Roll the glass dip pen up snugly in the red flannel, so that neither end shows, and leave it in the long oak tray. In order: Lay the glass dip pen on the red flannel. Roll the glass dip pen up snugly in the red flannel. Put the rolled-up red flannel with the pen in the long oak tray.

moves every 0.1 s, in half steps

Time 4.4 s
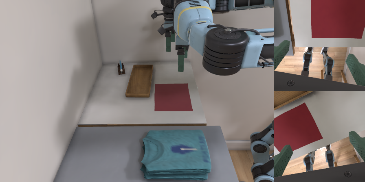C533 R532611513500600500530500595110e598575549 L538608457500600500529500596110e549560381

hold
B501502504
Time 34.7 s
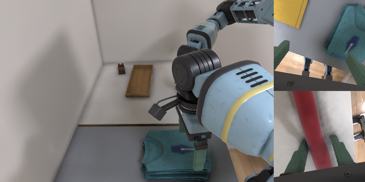C533 R546661478500600500600500491046e602578523 L525608347500600500489500599110e565560281

R500500500500500500495
hold
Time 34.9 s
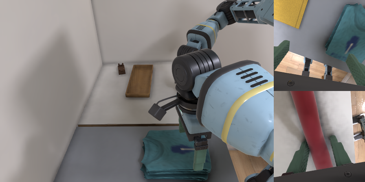C533 R546661478500600500600500491041e602578523 L525608347500600500489500599110e565560281

R500500500500500500495
hold
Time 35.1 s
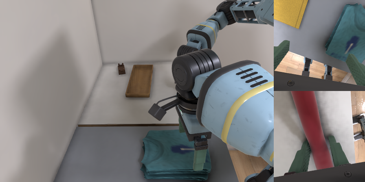C533 R546661478500600500600500491036e602578523 L525608347500600500489500599110e565560281

R500498500500500500495
hold
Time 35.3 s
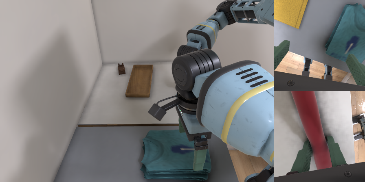C533 R546661478500600500600500491031e602578523 L525608347500600500489500599110e565560281

R500500500500500500495
hold
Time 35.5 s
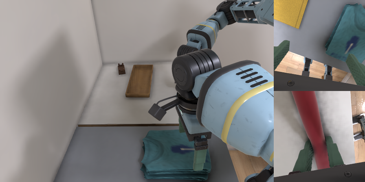C533 R546661478500600500600500491026e602578523 L525608347500600500489500599110e565560281

R500500500500500500495
R500500500
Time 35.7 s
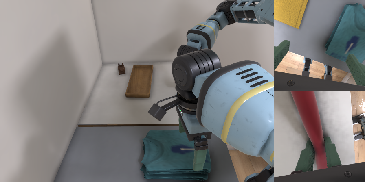C533 R546661478500600500600500491021e602578523 L525608347500600500489500599110e565560281

R500500500500500500495
hold
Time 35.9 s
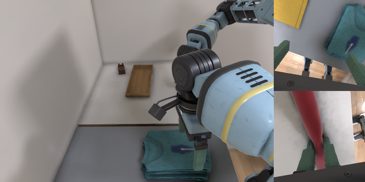C533 R546661478500600500600500491017e602578523 L525608347500600500489500599110e565560281

R500500500500500500495
hold
R500500500500500500495
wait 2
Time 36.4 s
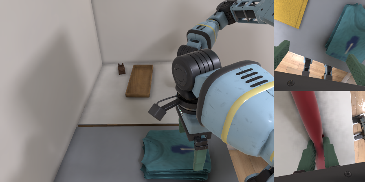C533 R546661478500600500600500491016e602578523 L525608347500600500489500599110e565560281

R498468500
R494438506
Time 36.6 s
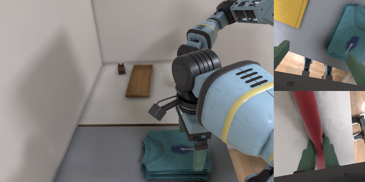C533 R546660478500600500600500491016e602577523 L525608347500600500489500599110e565560281

R472428524
R445438546500500502500
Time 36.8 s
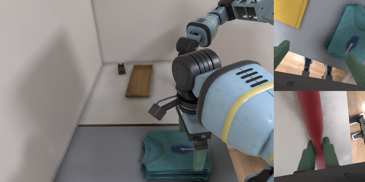C533 R544651480499600500600501491016e603573524 L525608347500600500489500599110e565560281

R420460566
R409484576500502504500e473512490
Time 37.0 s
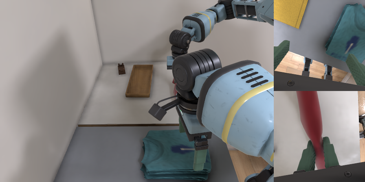C533 R535646487499600500600501491016e601573524 L525608347500600500489500599110e565560281

R405496579
R403496579502502506500
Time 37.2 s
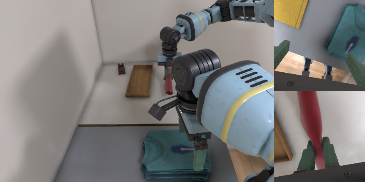C533 R525645496498600499600502490016e597575522 L525608347500600500489500599110e565560281

R405498579502502506500
R405498579502502506500
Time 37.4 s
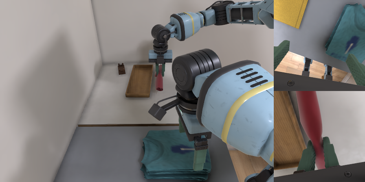C533 R515645504496600499599504490016e592579519 L525608347500600500489500599110e565560281

R409500572502502506500
R414506564
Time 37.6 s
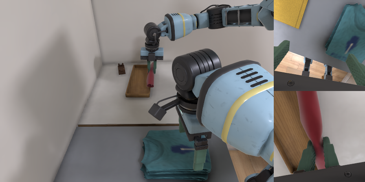C533 R505644512494600499599505489016e585582515 L525608347500600500489500599110e565560281

R433520543
R451530523
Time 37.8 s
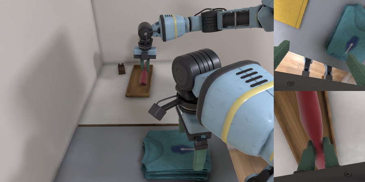C533 R498646517494600499599506489016e577584509 L524608347500600500489500599110e565560281

R473522510504500502500
hold
